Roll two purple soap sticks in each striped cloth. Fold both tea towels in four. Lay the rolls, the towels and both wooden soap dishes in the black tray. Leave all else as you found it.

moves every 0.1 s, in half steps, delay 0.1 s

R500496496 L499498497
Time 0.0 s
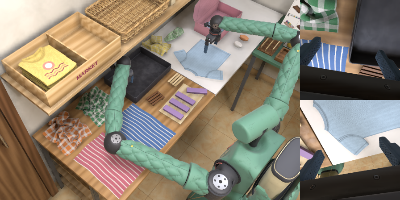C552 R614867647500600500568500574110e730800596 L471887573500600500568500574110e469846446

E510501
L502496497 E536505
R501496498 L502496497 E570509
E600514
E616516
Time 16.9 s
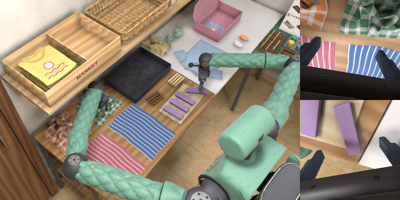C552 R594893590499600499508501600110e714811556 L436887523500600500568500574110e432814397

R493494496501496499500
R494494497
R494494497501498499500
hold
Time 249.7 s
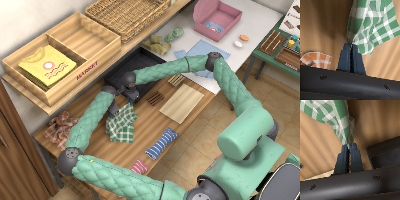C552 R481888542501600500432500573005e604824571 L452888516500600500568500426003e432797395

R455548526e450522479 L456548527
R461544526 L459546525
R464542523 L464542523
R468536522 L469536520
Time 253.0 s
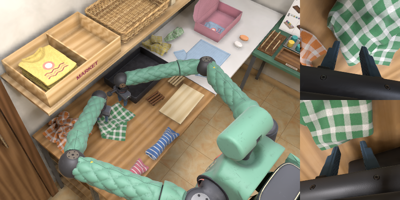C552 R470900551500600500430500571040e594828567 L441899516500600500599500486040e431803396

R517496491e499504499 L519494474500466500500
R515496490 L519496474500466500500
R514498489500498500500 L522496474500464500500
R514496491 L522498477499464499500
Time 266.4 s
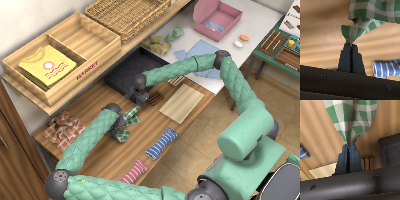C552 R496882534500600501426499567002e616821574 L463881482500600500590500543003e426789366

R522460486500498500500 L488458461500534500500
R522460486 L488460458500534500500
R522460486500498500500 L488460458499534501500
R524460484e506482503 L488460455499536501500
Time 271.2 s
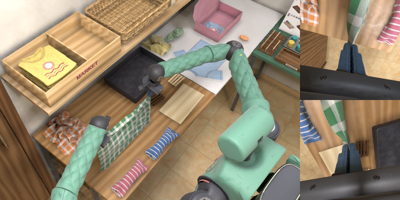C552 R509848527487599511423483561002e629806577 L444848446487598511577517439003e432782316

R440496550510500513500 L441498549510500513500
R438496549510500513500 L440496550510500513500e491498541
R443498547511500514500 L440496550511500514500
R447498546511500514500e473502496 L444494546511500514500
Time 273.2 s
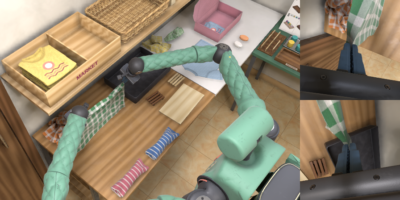C552 R472852555466590527430456556002e613810574 L408852475466590527570544444003e427785334

R520520488496500496500 L518520487496500496500
R525526483497500494500 L524524484496500496500
R528530480497500494500 L528528480496500496500
R528532477496500493500 L531530477494500494500
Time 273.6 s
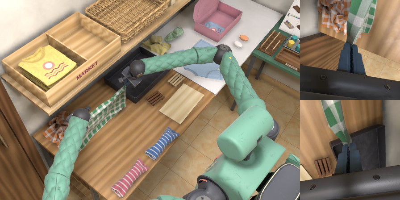C552 R476857553469592525428460557002e615811575 L412857472468591525571541443003e427785333

R532534476493500493500 L534532477494500492500
R535536476491500492500 L535536476493500490500
R539540474491500489500e503516500 L536540471491500489500
R541544470491500489500 L541544470491500489500e497514509
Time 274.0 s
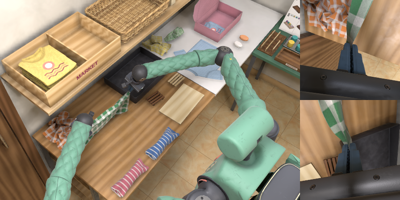C552 R482865548474594521426467559002e617815575 L418865467474594521574534441003e427788331

R543546467491500489500 L543546467491500489500
R545548465491500489500 L543546467490500490500
R546550464491500489500 L546550464489500489500
R545550465491500489500 L548550465490500487500
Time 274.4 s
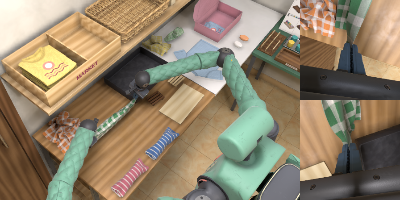C552 R490875541482597515424476560002e620818575 L426875460481597515576524439003e427791329

R546548467489500489500 L546546467491500489500e497518511
R545544468489500489500 L543546467490500487500
R543544470490500487500 L542542468490500487500
R542544468489500486500 L542542468489500486500
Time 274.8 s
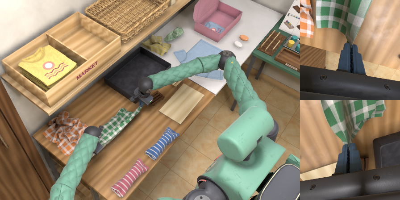C552 R499885534489599509423486562002e623823575 L435885453489599508578513438003e427795328

R541544467489500486500 L542542468489500486500
R541544470489500486500e496520496 L542544468489500486500
R541542470489500486500 L541542470489500486500
R539538471489500486500 L541538470489500486500e496516516
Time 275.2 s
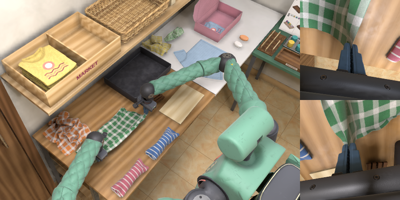C552 R507895528499600501422499562002e624828575 L443895447499600500578501438003e427799328

R539536471489500486500 L539534471489500486500e496514516
R538532473489500486500 L536530474489500486500e496518516
R534528474490500487500 L534528474490500487500e497520517
R531522477491500489500 L531522477493500490500e497514511
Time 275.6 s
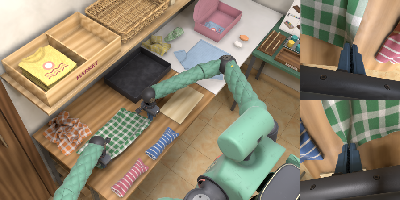C552 R515903522509599493422511562002e625831574 L450903441509599493578488438003e427802328

R529520478494500492500 L529518478494500492500
R528514480494500494500 L528514480494500492500
R525516480494500494500 L525516480493500493500
R515506490496500496500 L517506488
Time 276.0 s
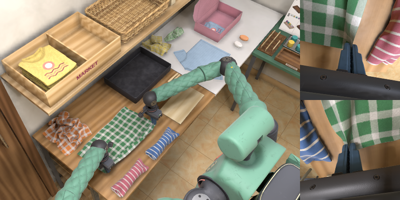C552 R520907518514598489423518561002e627834574 L456907437515598488577481439003e427804328

L507500496
hold
hold
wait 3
L500498500
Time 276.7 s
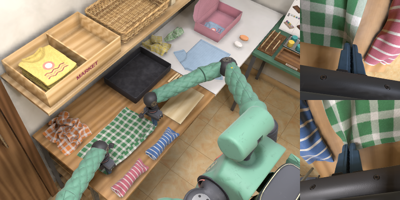C552 R521908517516598487424520561002e627835573 L457908436516598487577480439003e427805328

hold
hold
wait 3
R494480506509500511500 L497480506509500511500
R489464511517498522500 L490464510519500521500
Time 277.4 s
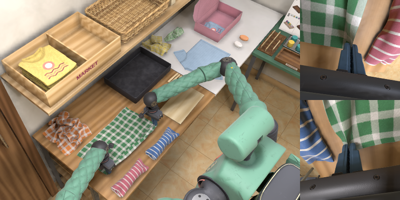C552 R521908517516598487424520561002e627835573 L456908436516598487577480439003e427805328

R489456514523498528500 L487456510523500528500
R490464513524500529500 L489462509524500529500e505484477
R490474513524500529500 L490474510524500529500e504490482
R492486511523500528500 L492484509523500528500
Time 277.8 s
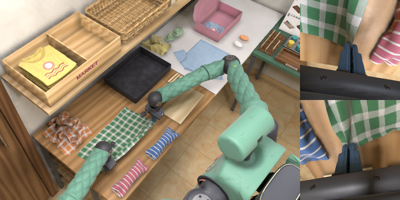C552 R518901519499600502422498562002e631831575 L454901438498600501578502438003e428802322

R493492507522500529500 L493492507522500529500
R496496504522500529500 L496496504522500529500
R497494506524500529500 L497494503523500528500
R497494503524500529500 L497494503524500529500
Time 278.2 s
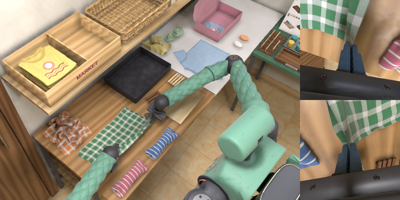C552 R517899521479596517425473560002e636831575 L452899440479596517575527440003e429803317

R499494501523500528500e517514500 L497494503524500529500
R499494501522500529500 L500494503523500531500
R499494501522500529500 L501492501522500529500e501522496
R501494501524500529500 L503494500523500528500e503524500
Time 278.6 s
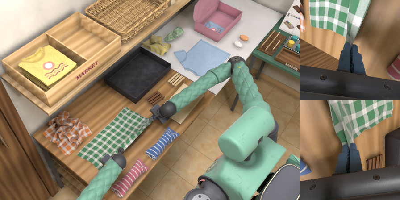C552 R516898522460586532433449553002e641834574 L451898440460586532567552447003e431808312

R504494499524500529500 L504492499524500529500
R507494496523500528500 L504494496523500528500
R504494496514500520500 L503492497514500520500
hold
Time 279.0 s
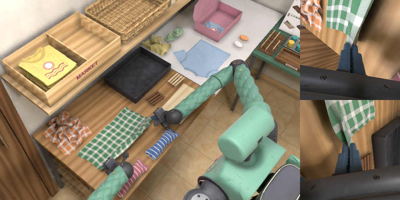C552 R516897522444570545445429543002e645840573 L451897440444570545555571456003e432813309

R501498501
Re494492500 L503498500
hold
hold
